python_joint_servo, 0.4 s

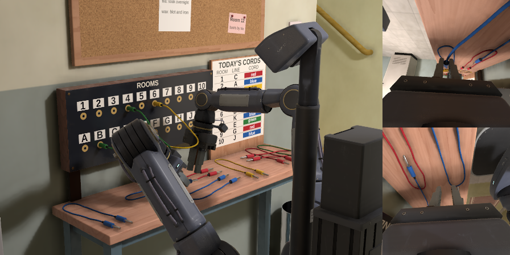R joints -12 23 -2 76 -5 80 -77, 501 -161 83, 3 26 -97, -100 5 -1, 25. L joints -9 35 25 84 8 54 -67, 470 -87 63, -3 -67 -74, 100 -4 0, 12. Torso joints 255. Base. Camera -701 1008 630, 70 -67 -24, -69 -72 0
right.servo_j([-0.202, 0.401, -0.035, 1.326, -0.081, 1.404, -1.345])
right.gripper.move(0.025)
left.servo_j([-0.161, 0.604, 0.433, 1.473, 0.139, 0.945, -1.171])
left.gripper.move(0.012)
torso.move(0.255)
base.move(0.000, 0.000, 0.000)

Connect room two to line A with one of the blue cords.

right.servo_j([-0.104, 0.593, -0.048, 0.988, -0.074, 1.489, -1.449])
left.gripper.move(0.000)
